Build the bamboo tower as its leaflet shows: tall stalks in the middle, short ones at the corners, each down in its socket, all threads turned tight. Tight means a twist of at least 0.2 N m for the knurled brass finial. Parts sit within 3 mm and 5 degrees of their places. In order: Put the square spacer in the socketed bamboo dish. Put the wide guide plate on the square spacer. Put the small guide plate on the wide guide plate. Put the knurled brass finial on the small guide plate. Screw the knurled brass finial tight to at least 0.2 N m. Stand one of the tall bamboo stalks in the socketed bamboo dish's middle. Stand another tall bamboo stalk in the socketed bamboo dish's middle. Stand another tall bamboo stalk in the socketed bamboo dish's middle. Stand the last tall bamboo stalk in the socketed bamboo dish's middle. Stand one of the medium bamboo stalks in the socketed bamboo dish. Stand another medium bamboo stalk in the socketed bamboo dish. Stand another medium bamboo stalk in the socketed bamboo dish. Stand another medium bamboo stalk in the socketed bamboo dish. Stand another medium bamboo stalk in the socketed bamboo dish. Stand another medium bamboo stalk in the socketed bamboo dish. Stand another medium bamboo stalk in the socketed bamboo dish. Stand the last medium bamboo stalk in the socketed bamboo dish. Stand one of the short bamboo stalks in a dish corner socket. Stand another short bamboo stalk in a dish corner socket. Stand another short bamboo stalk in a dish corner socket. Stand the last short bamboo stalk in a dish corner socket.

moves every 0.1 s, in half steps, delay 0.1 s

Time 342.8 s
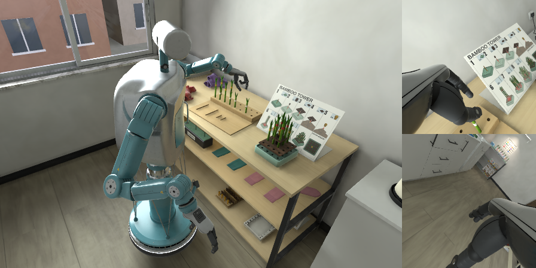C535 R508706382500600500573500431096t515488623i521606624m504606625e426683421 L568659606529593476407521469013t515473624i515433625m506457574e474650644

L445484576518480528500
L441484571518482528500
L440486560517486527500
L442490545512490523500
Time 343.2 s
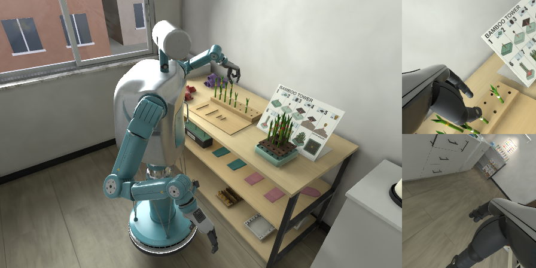C535 R509706382500600499573500431096t515488623i521606624m504606625e426683421 L555655622512599492409508459013t515473624i515433625m506457574e472648645

L452496530507494516500
L463498519504496511500e487500500
L478500511e486498501
hold
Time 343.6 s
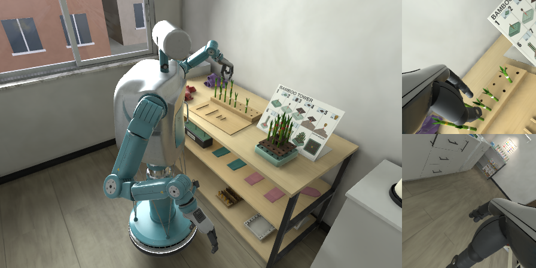C535 R509706382500600499573500431096t515488623i521606624m504606625e426683420 L545653629501600499411500455013t515473624i515433625m506457574e470648645

L497500500502500501500
hold
hold
R507494504501500498500
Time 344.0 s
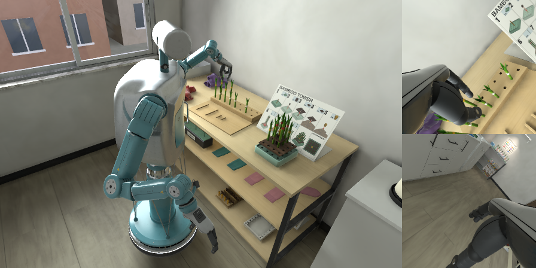C535 R509706382500600499573500431096t515488623i521606624m504606625e426683420 L543653629500600500411500454013t515473624i515433625m506457574e469648645

R518488510502498494500
R530478520503496487500
R541470526505494481500
R547464531508490475500
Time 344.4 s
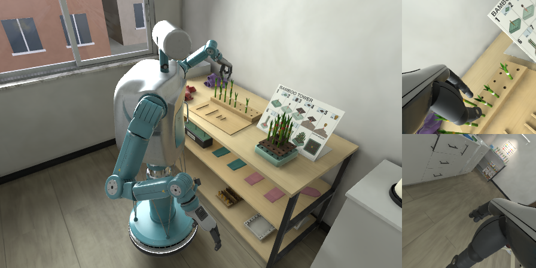C535 R512703384504600501574497432096t515488623i521606624m504606625e428684420 L543653629500600500411500454013t515473624i515433625m506457574e469648645

R553460536509488471500
R552456541511486468500
R551456545514484467500
R549454548514484470500
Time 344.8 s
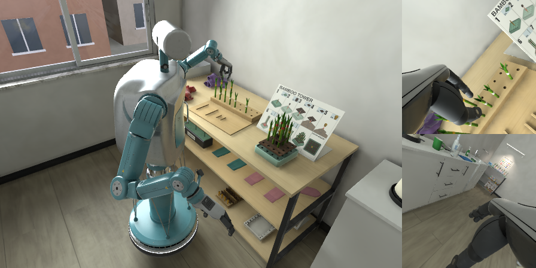C535 R524694392524597509577486438096t515488623i521606624m504606625e432686422 L543653629500600500411500454013t515473624i515433625m506457574e469648645

R548452552514482470500
R548448558517478473500
R550444565519476477500
R550440568521476484500
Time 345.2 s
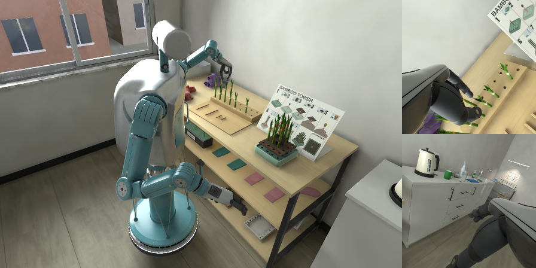C535 R534684404541588524581476447096t515488623i521606624m504606625e437688423 L543653629500600500411500454013t515473624i515433625m506457574e469648645

R552438569525476492500
R554436570526476500500
R554438570526478506500
R553440567525480510500
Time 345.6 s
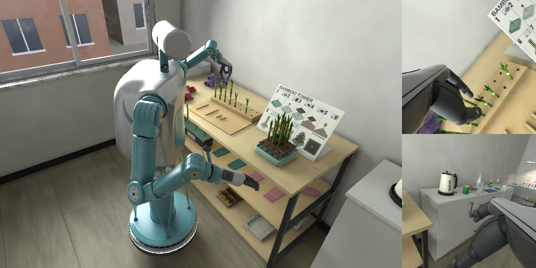C535 R545670419541579545588479458096t515488623i521606624m504606625e451687417 L543653629500600500411500454013t515473624i515433625m506457574e469648645

R553442567523482513500
R547448560520486514500
R539456550515492513500e582474498
R528466539511496509500e561482504
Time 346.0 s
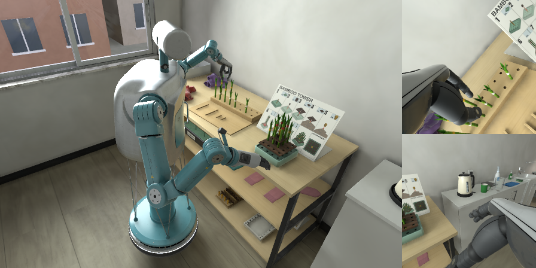C535 R555658434526574562594494468096t515488623i521606624m504606625e472680410 L543653629500600500411500454013t515473624i515433625m506457574e469648645

R520476529507496504500
R511486515 L500500500
hold
R500500500
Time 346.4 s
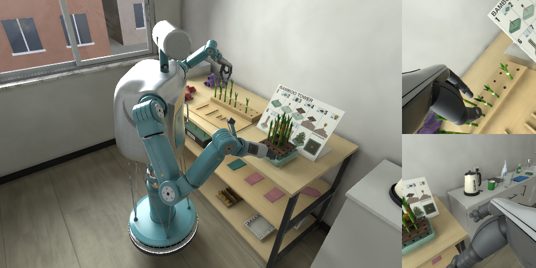C535 R560653441521571567595500470096t515488623i521606624m504606625e482677411 L543653629500600500411500454013t515473624i515433625m506457574e469648645

hold
hold
B500501505
B498503516
B496505531
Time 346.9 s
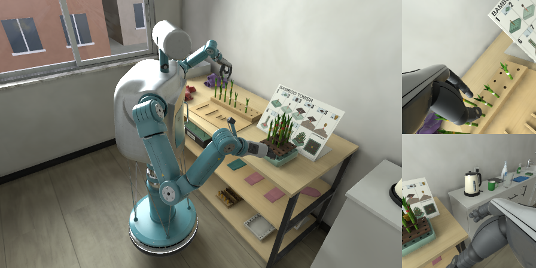C535 R560653441521571567596500471096t515488623i521606624m504606625e482677411 L543653630500600500411500454013t515473624i515433625m506457574e468648645

B495508545
B494510556
B493511564
B492511569
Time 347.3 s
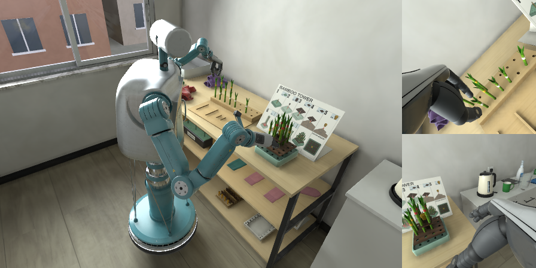C535 R567653460512571570599500483096t515488623i521606624m504606625e494677420 L526653645500600500418500443013t515473624i515433625m506457574e450648651

B492512571
B492512570
B493511566
B494510559
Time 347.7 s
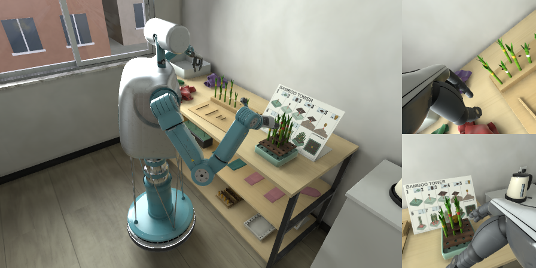C535 R574653493497571570600500505096t515488623i521606624m504606625e511677438 L493654665500600500432500427013t515473624i515433625m506457574e418648654

B495508549
B496506536
B497504522
B499502509
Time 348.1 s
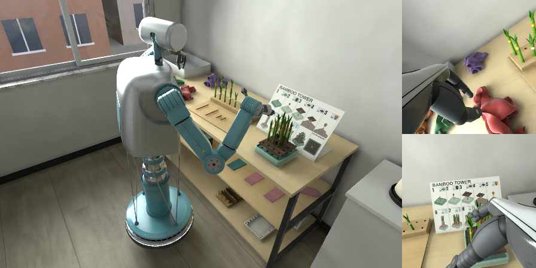C535 R574653517486571569598500520096t515488623i521606624m504606625e520677453 L468654674500600500444500417013t515473624i515433625m506457574e395648652

B500501509
B500504521
B500507536
B500510549
